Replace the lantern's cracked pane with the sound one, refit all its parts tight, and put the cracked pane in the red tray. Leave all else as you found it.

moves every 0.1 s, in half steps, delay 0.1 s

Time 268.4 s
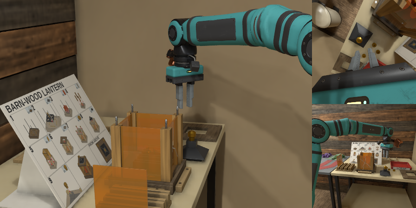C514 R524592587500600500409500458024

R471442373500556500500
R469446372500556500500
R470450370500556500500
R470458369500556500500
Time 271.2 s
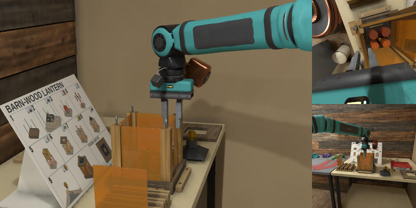C514 R514596544500600500403500526024

hold
hold
hold
hold
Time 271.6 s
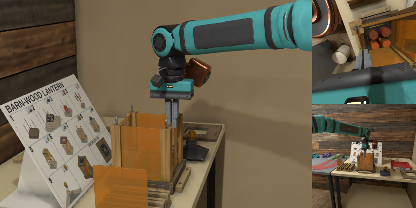C514 R514596544500600500404500526003

hold
R501488498
R501476498
R501452498
R500430500
R500410500
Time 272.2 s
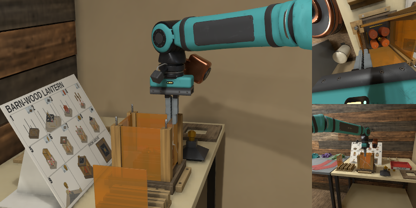C514 R514590544500600500403500526003

R499402498
R501398498
R501396498
R501396498
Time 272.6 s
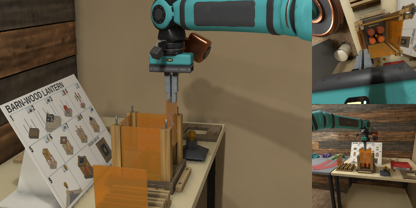C514 R514576544500600500403500526003

R501396498
R501396498
R501398498
R501412498
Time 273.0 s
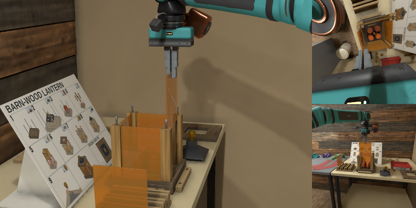C514 R514559544500600500403500526003

R501430498
R501456498
R501476498
hold
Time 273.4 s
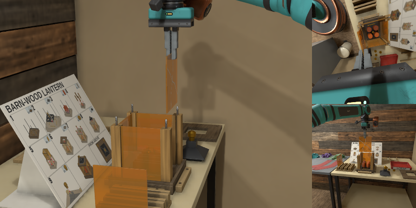C514 R514548544500600500403500526003

hold
hold
R499482504501500502500
R497472518501500504500
R489476551503502510500
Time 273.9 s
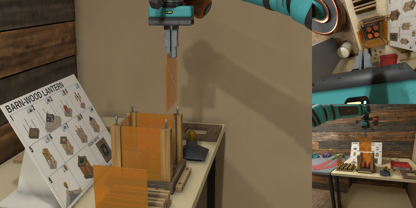C514 R513546545499600500403499526003

R482492586504502513500
R478512614505502517500
R475524627505500519500
R476532629507502519500
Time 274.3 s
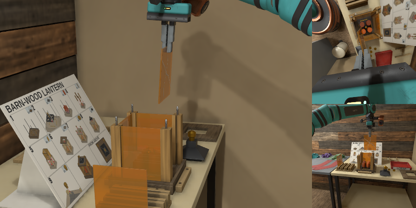C514 R510547562491600502404491527003

R475534627507502519500
R475540627507502519500
R472542627507502519500
R474546626508502521500
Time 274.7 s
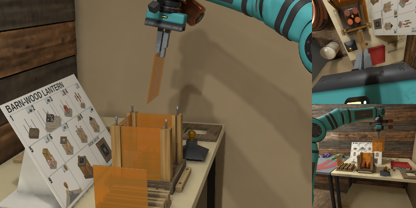C514 R506553580482598505406481527003

R474546626508502521500
R474548624506502521500
R474550624506502519500
R474554623506502519500
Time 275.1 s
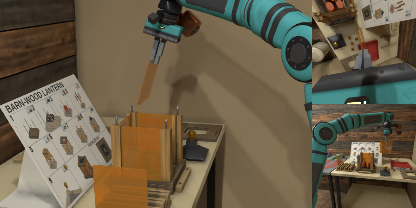C514 R501562604469595509409468527003

R473556621508502521500
R475558618508502520500
R475560618508502520500
R475564616506502519500
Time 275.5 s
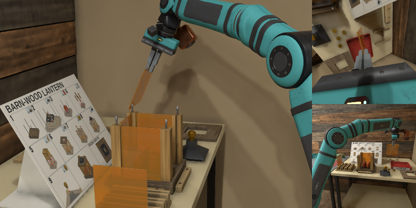C514 R497571622460591512413458527003

R475568613506502519500
R478574603506502519500
R481576592506502519500
R485570566505500517500
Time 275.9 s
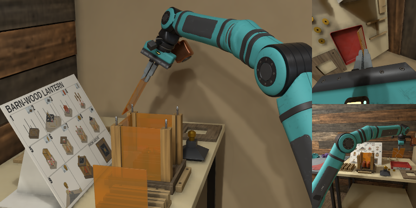C514 R493583641451586515418449526003

R492558540504500513500
R497536518
hold
hold
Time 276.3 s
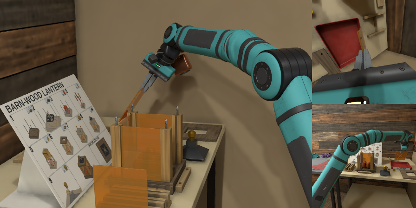C514 R491593649445582517422443525003

hold
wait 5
R499518496501502502500
R496542495
R494558496
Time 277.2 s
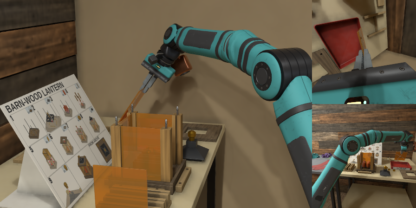C514 R491595649445582517422443525003

R496558495502502499500
R499546496
R501534496
R501518497
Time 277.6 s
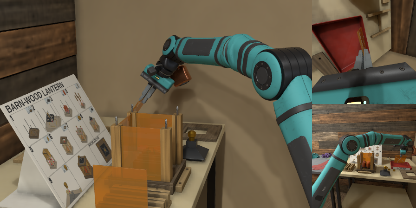C514 R490604649446582518422443526003

hold
hold
hold
hold
